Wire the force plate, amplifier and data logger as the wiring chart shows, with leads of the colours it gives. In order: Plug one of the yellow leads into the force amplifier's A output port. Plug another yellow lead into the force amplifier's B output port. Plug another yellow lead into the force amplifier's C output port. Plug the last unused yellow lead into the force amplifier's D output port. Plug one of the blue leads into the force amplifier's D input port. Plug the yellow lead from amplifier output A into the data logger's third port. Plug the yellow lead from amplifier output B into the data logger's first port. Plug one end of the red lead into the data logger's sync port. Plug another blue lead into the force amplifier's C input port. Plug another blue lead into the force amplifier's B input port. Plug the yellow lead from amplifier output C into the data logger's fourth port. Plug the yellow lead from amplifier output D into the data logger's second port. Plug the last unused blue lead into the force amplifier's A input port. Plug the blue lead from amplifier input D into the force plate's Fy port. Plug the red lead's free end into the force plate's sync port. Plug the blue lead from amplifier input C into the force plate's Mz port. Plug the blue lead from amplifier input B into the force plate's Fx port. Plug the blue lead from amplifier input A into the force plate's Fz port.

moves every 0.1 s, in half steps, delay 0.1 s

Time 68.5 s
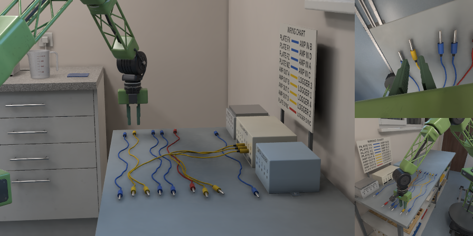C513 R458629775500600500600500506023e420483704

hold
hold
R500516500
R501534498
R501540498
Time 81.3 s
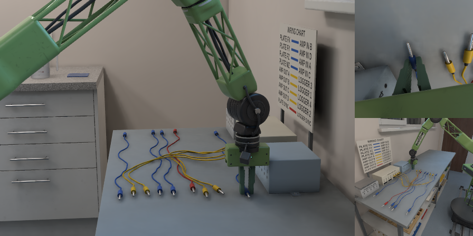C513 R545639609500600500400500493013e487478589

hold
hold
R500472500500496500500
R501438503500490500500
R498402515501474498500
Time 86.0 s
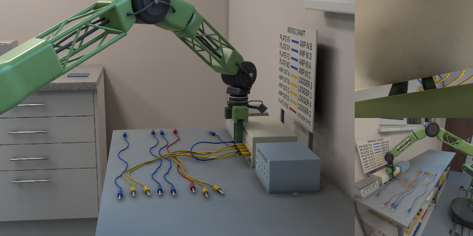C513 R550631707500600500506500400024e475507643

hold
hold
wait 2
R499500502
hold
hold
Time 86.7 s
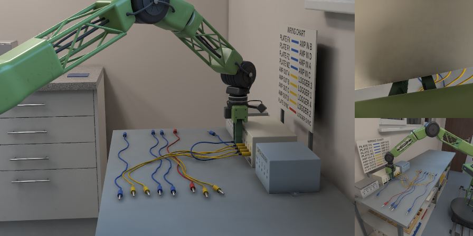C513 R549631707500600500506500400024e475507643

hold
R493478496500502500500
R484456488500508500500
R473446452500522500500
R468458416500536500500
R468474390502542501500
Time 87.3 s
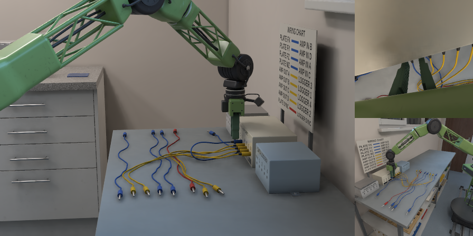C513 R546624703500600500498500400024e472499640

R470488384502544501500
R472498380499544502500
R470498379497544501500
R470498379499546502500
R472500380499546502500
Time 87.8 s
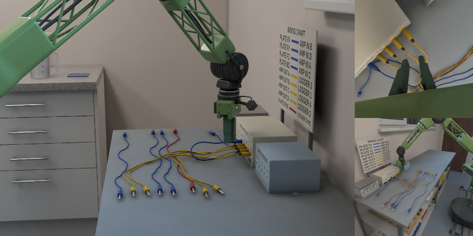C513 R538620673500600500459500409024e469479623

R472500380499544502500
R470500379500544500500
R470502379500544500500
R471506382499544502500
R472518387497544501500
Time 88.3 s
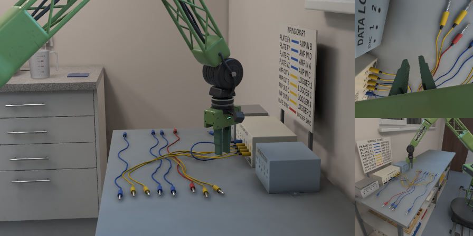C513 R531620640500600501426501433024e468466605

R475532394497542501500
R481538422499532502500
R488536452499522502500
R492522479500512500500
hold
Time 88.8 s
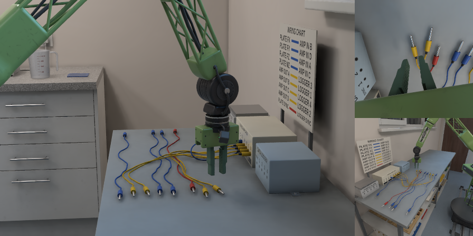C513 R525628617500600500408500461024e473464593

hold
hold
R502518501
R502534501
R503540502
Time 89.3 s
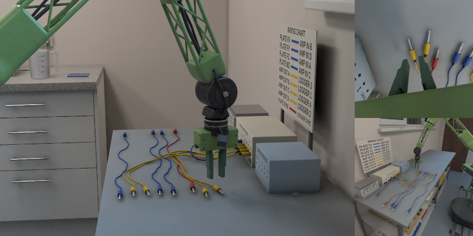C513 R525630616500600501407500463024e474466593

R502532501
R500526500
R500522500
R500510500
hold
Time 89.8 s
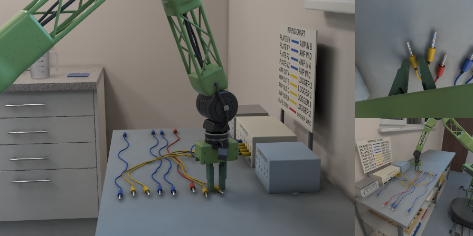C513 R525639616500600500407500463024e478472595

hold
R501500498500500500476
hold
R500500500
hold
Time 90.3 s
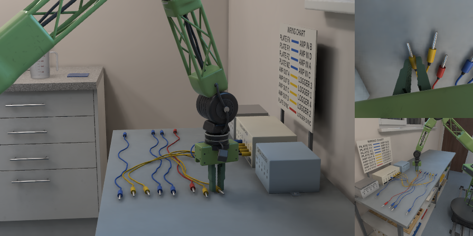C513 R525639616500600500407500463013e479472595

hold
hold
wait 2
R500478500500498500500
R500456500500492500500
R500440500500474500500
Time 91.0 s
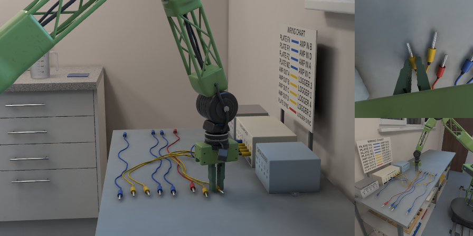C513 R525638616500600500407500462012e478471595

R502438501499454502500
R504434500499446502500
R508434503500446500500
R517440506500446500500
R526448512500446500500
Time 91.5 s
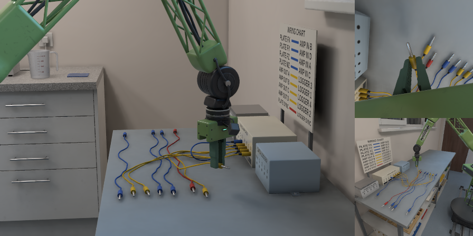C513 R526620616500600500428500430013e469460591

R541472517500446500500
R552500519500446500500
R553528517500446500500
R546540513500446500500
R538552507500446500500
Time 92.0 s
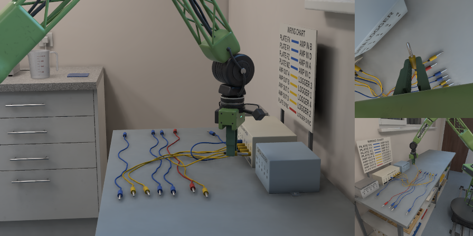C513 R537616621499600500471500404012e471462592

R532558506501450498500
R522554502501468498500
R518544502
R510528499500498500500
R503510499
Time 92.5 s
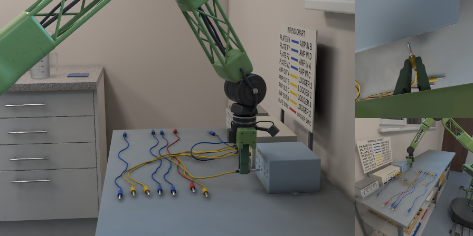C513 R545629622500600500506500400012e481474595

hold
hold
R507500500
R516500501
R528500501
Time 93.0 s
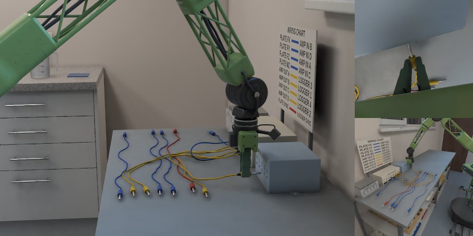C513 R545631622500600500506500400012e482475595

R537500502
R546500503
R546500503
R538500503500498496500
R527500503
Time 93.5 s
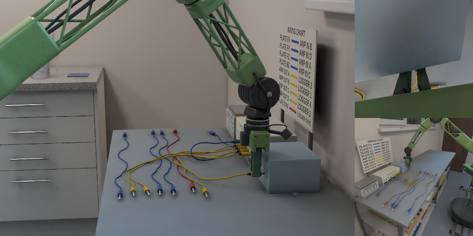C513 R553631622498600500506500400013e486480594

R509500501500500496500
R499498502
hold
hold
R498498499501500498511
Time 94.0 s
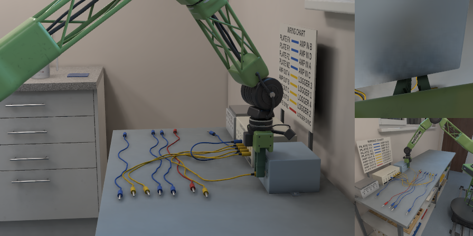C513 R555631622499600500506500400012e486480594

hold
hold
hold
hold
hold
R493480500500504500500
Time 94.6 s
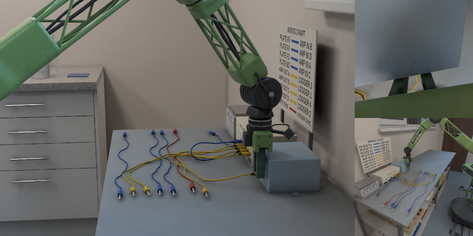C513 R555631622500600500506500400024e486479594

R482462498500512500500
R468456494500532500500
R460468489499550502500
R454478487499558502500
R448484486500560500500
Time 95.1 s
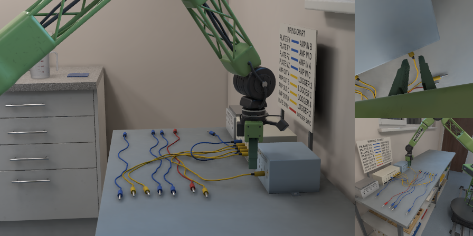C513 R549623621500600500484500401024e480472592

R446492485500560500500
R445496482500560500500
R445500482499560502500
R445504482499560502500
R447508483500560500500
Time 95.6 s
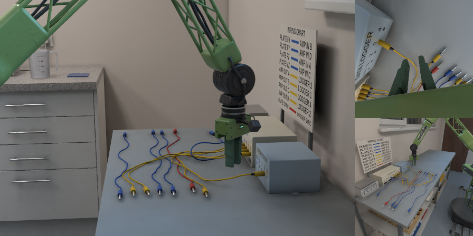C513 R535621616500600500434500425024e473464591

R447510483500560500500
R449516484500560500500
R452524486499558502500
R460528489499554502500
R469530490500548500500
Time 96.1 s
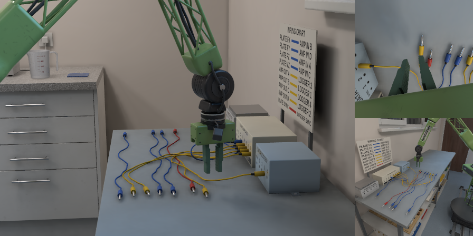C513 R521625612500600500404500471024e470460590

R483520494500530500500
hold
hold
R500518500
R500534500500500500500
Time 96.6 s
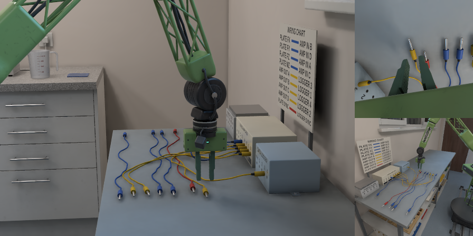C513 R517629611500600500400500493024e471461591

R500540500
R500532500
R500526500
R500522500
hold
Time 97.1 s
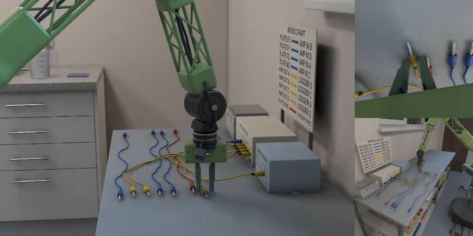C513 R517637611500600500400500493024e476468593

R500504500
hold
R500500500500500500476
hold
hold
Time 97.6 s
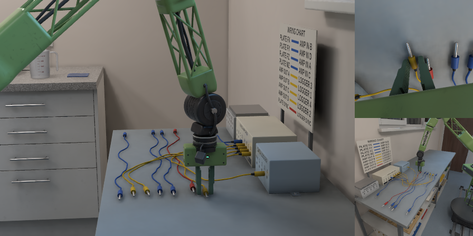C513 R517639611500600500400500493016e477469594

hold
hold
hold
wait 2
R500476500500496500500
R500452500500488500500
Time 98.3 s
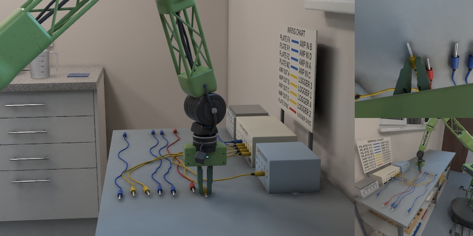C513 R517639611500600500400500493012e477469594

R501432503500470500500
R504430505500452500500
R510428511500444500500
R514432519500442500500
R526444533499442502500
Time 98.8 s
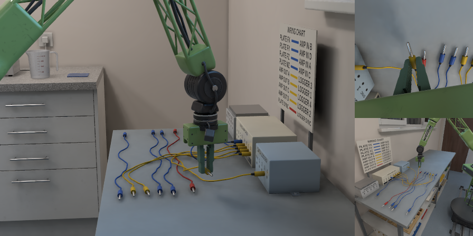C513 R518622612500600500407500462012e467458590

R535458546499442502500
R541476555500442500500
R543492558502442501500
R548504559502444501500
R549514557501444498500
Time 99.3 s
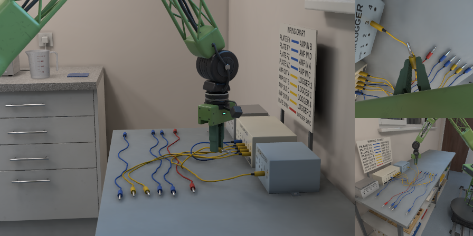C513 R527613624499600500440499420012e465457594

R547526553501442498500
R545536545500442500500
R543550532500442500500
R537556521501446498500
R529556511501464498500
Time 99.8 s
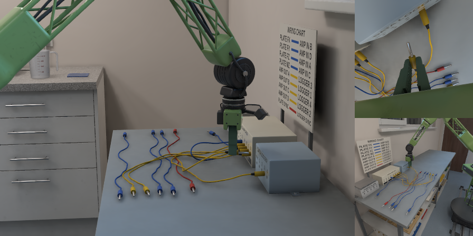C513 R539620637499600499490499401012e473469603

R521550504501484498500
R511530502
R503510499
hold
hold
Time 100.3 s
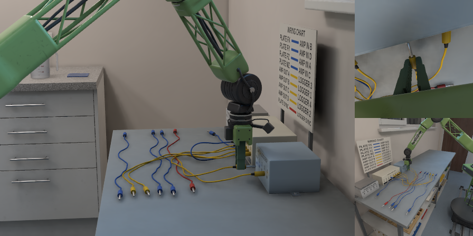C513 R544630638500600500507500400012e479477605

hold
hold
R508500498
R519500500
R529500499
R537500502
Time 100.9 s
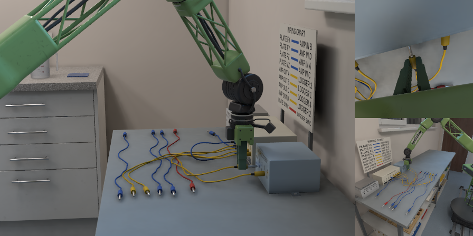C513 R545630638500600500506500400012e480478605

R541500502
R546500503
R537500502
R524500503501500498500
R509500501
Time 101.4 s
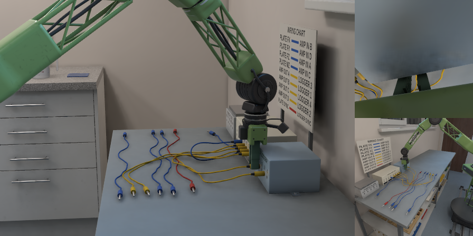C513 R554630639498600500506500400012e484483604

R502500501
R500500500
hold
hold
R500498500500500500512
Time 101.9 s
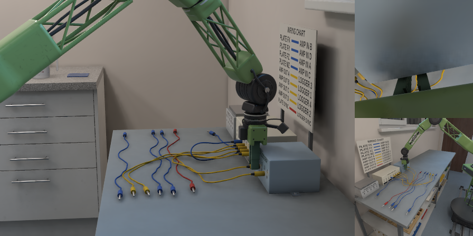C513 R554631639499600500507500400012e484483604

hold
hold
R500500500
hold
hold
R491480499498506499500
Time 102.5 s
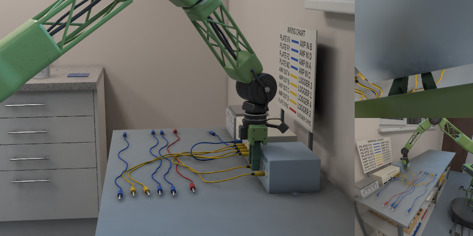C513 R554630639499600500507500400024e484482604

R481458497498514499500
R461452490500532500500
R450464482500550500500
R441476477500560500500
R438482475500562500500
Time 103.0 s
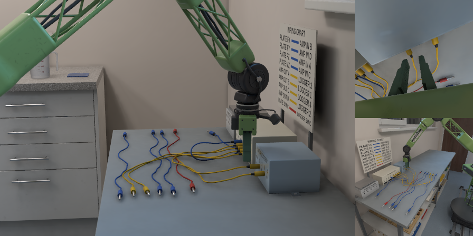C513 R547622636500600500484500401024e477474602

R437492472499560502500
R436498474499560502500
R436500474500560500500
R434502473500560500500
R436506471500560500500
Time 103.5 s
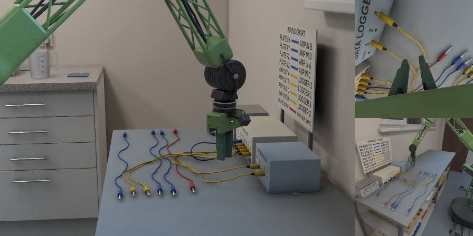C513 R530620629500600500434500425024e469463599

R437510472500560500500
R439518473499560502500
R443526478499560502500
R452532482500554500500
R465534485500544500500
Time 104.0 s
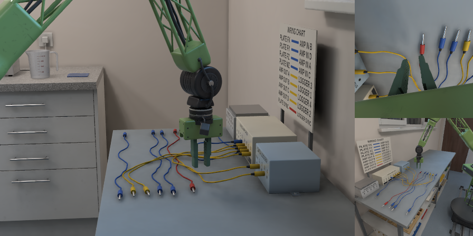C513 R513624622500600500404500472024e465459598

R480522490500526500500
R492508497
hold
hold
hold
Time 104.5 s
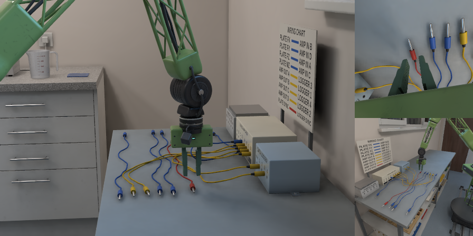C513 R508629620500600500400500493024e466460598

hold
R502518501
R502534501
R502542501
R500534500
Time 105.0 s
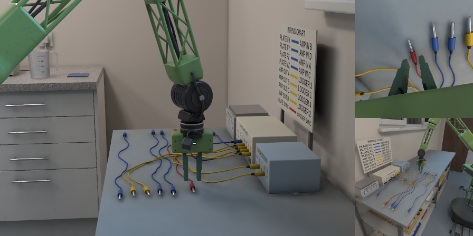C513 R509633620500600500400500493024e468463600

R500526500502500501500
R500522500
R500512500
hold
hold
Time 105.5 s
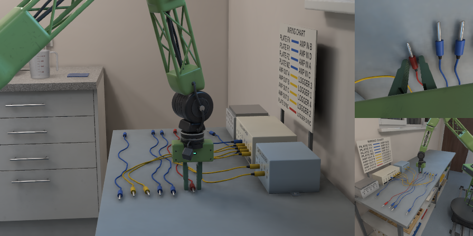C513 R509639620500600500400500493024e472468601

R500500500500500500476
hold
hold
hold
hold
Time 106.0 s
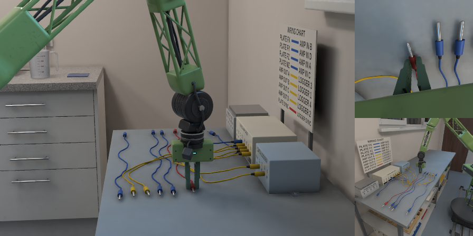C513 R509639620500600500400500493013e472468601

hold
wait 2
R500476500500494500500
R500450500500486500500
R502430501500470500500
R506426506500454500500
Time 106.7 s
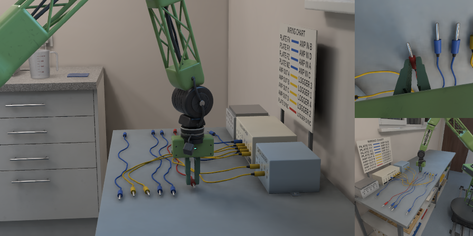C513 R509634620500600500401500488012e469464600

R515426514500444500500
R524430522500442500500
R540448535499442502500
R549462543500444500500
R556480550500444500500
